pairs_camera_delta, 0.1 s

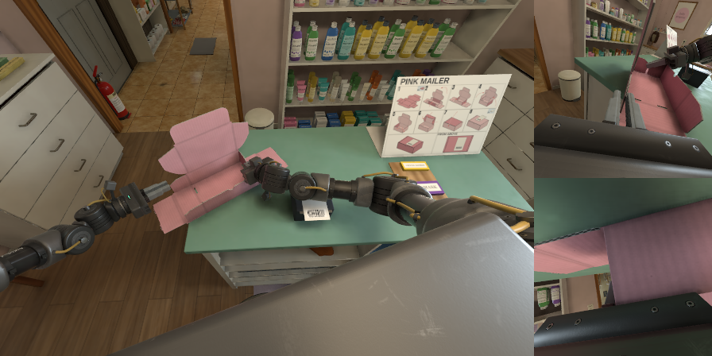R -71 -49 788, -47 -25 85, -83 45 -32, 3. L -352 29 722, 74 -44 51, 66 60 -45, 11. Base. Camera 658, 0 -58 -81

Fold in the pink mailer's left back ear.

R: position x=+0 y=+0 z=+0 rotation rx=+0.1 ry=-0.1 rz=+0.1 grip=-3 | L: position x=-6 y=-4 z=+12 rotation rx=-6.5 ry=-12.0 rz=-6.6 grip=-3 | base forward=+0 left=+0 turn_left=+0.0
